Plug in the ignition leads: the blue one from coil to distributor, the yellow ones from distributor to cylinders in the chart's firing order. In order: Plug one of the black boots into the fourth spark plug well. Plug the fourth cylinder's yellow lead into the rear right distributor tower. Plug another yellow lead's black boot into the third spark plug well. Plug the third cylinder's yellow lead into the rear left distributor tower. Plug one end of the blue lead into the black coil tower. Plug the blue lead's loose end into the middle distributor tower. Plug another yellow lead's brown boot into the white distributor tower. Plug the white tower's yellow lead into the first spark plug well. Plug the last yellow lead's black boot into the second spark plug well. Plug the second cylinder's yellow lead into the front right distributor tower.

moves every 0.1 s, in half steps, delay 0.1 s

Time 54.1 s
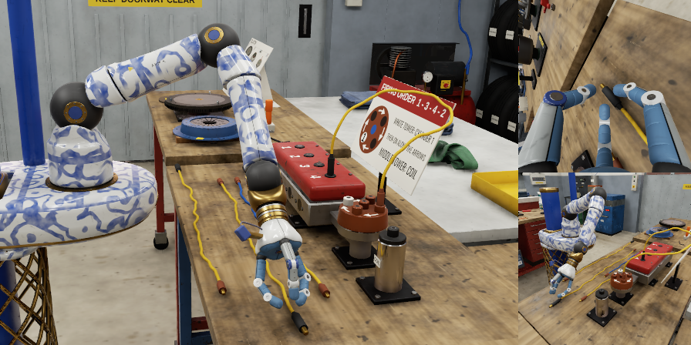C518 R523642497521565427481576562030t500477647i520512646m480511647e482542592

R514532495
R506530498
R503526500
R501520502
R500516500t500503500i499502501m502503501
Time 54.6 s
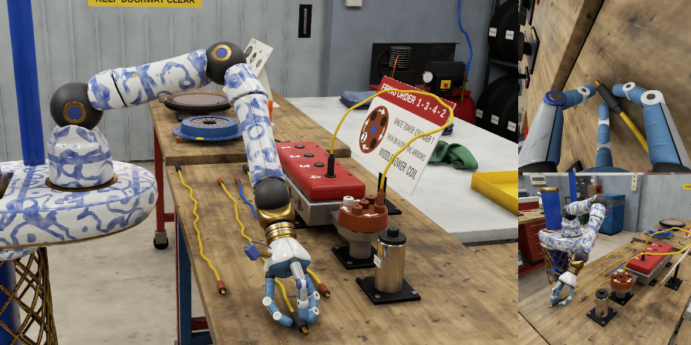C518 R526650496522564427481577562028t500477647i520509646m480508646e485550591

Rt500503499i498504501m502504501
Rt500507498i493502499m507502499
Rt500511496i487499496m513499496
Rt500510496i487499496m513499496
Rt500510495i488498495m512498495
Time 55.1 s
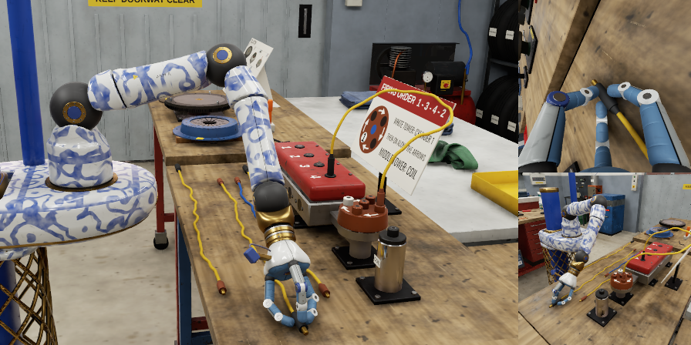C518 R526651496522564427481577562016t500483645i515503643m486503643e485551591

Ri488498495m511498495
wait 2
R502476499
R501446502
R495426504507506499500t500504498i487496493m511497494e467406460
R491420507514512502500t500503499i487495493m512496494
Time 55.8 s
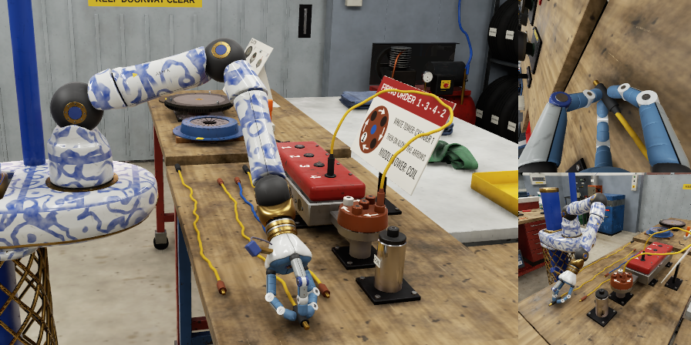C518 R526646496522564427481576562011t500488643i515505644m487504644e484546591

R486416508521516504500
R483416511525522506500
R481414512528524506500
R480416513531524507500t500503499
R479418516531526507500
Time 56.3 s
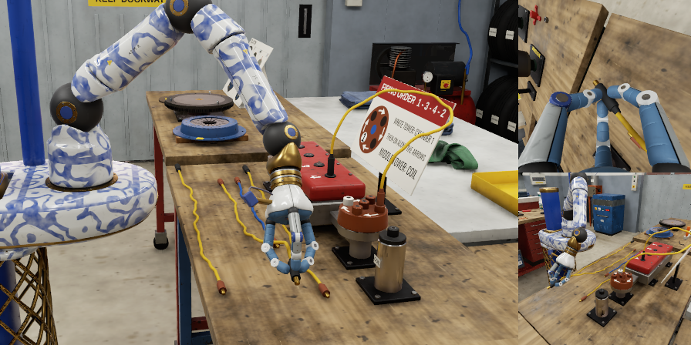C518 R522626499510576436490565575012t500488643i515505644m487504644e466518568

R481422517529528505500
R482428519528528501500
R480434520527528499500t500502499m513496493
R478440524526528498500
R481446527525530496500i486495493
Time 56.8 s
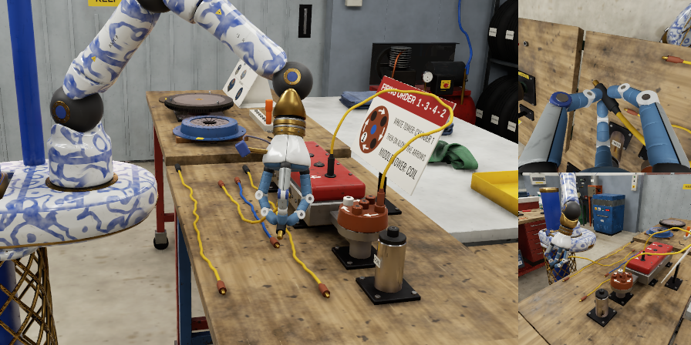C518 R516603505494592461511540591012t500488643i515505644m487504644e454509560

R482452532522532493500
R481460535521532491500
R481468537520532490500
R481472537517534489500i486495492
R482476539516534488500
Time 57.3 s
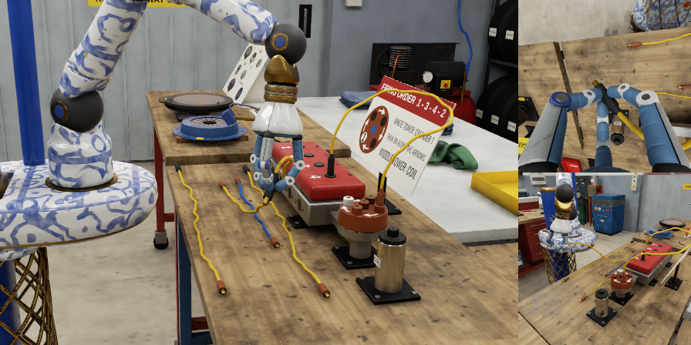C518 R511591515494598482540519590012t500487643i515504644m487504644e445504560

R483478541515532486500t500502500
R483478541516532485500
R483478541516532485500
R483480541515532486500
R483480541516532488500
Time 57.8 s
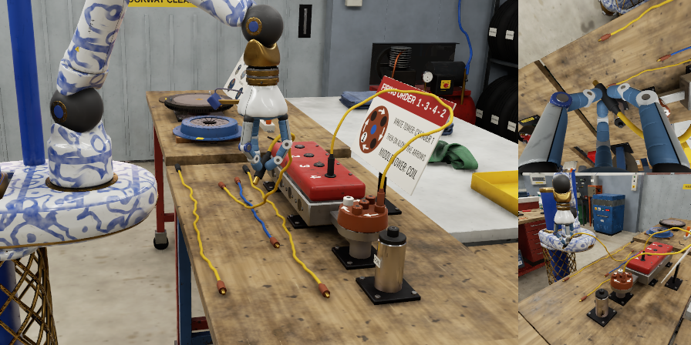C518 R507586525503600495565501576012t500487644i515504644m487504644e435497565

R483478541516532488500
R484480538515532486500i485495492
R490486526510522490500
Rt500501500m514497493
hold
